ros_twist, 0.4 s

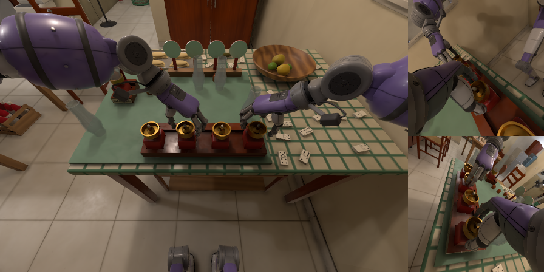R 451 -164 119, -1 -1 -100, 43 90 -1, 65, tips 15 6 125, 24 87 126, 6 87 125, -10 40 66. L 454 55 120, 0 1 -100, 25 97 1, 65, tips 15 -7 124, 24 -87 126, 6 -87 125, -10 -40 66. Base. Head 0 56. Camera 174 0 483, 57 0 -82, 0 -100 0

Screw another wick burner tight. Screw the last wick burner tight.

right_twist: {linear: {x: -0.002, y: 0.004, z: 0.004}, angular: {x: 0.03, y: 0.00, z: 1.35}}
right_gripper: {position: 0.065}
right_thumb: {thumb_x: 0.000, thumb_y: 0.000, thumb_z: 0.000}
right_index: {index_x: 0.000, index_y: 0.000, index_z: 0.000}
right_middle: {middle_x: 0.000, middle_y: 0.000, middle_z: 0.000}
right_ring: {ring_x: 0.000, ring_y: 0.000, ring_z: 0.000}
left_twist: {linear: {x: 0.002, y: 0.002, z: 0.000}, angular: {x: 0.01, y: 0.00, z: 1.33}}
left_gripper: {position: 0.065}
left_thumb: {thumb_x: 0.000, thumb_y: 0.000, thumb_z: 0.000}
left_index: {index_x: 0.000, index_y: 0.000, index_z: 0.000}
left_middle: {middle_x: 0.000, middle_y: 0.000, middle_z: 0.000}
left_ring: {ring_x: 0.000, ring_y: 0.000, ring_z: 0.000}
cmd_vel: {linear: {x: 0.000, y: 0.000}, angular: {z: 0.000}}
head: {pan: 0.00, tilt: 0.00}
